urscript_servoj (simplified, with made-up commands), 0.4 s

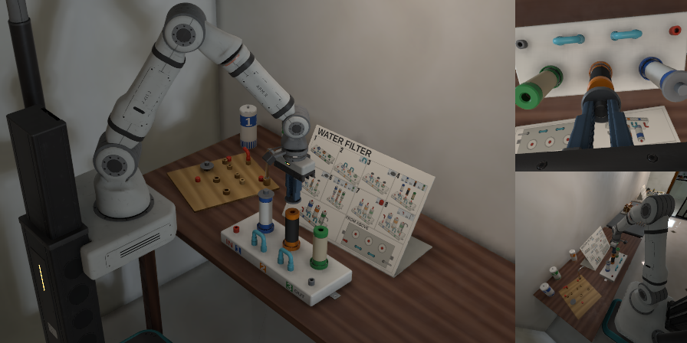R joints 41 24 116 0 41 -41, 407 -306 219, -1 1 -100, 0 100 1, 14. Torso joints 538. Base. Camera -796 -1515 1375, 56 63 -54, 75 -67 0
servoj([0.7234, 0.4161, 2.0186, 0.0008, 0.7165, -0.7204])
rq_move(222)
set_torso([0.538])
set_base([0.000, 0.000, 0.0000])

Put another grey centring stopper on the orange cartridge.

servoj([0.7228, 0.4385, 2.0271, 0.0004, 0.6853, -0.7196])
rq_move(255)
